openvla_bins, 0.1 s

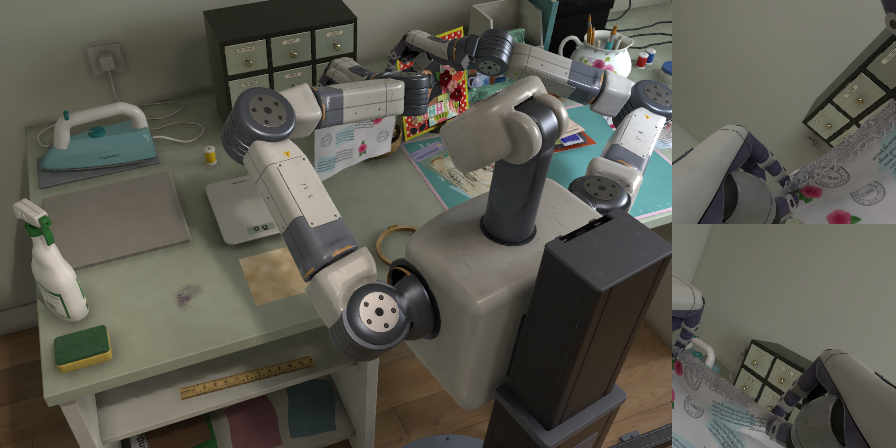R 118 -327 1467, -64 47 61, -60 -80 -2, 0, tips 16 35 125, 17 50 125, 6 44 65, -10 42 57, -21 41 52. L -17 -262 1397, -56 35 75, 48 87 -5, 0, tips 14 -39 124, 16 -56 125, 6 -45 65, -10 -42 58, -22 -41 53. Base. Camera 1344, -1 -74 -67

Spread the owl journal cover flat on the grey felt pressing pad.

128 128 128 128 128 128 0 128 128 128 128 128 128 128 128 128 128 128 128 128 128 128 128 128 128 128 128 128 0 128 128 128 128 128 128 128 128 128 128 128 128 128 128 128 133 150 131
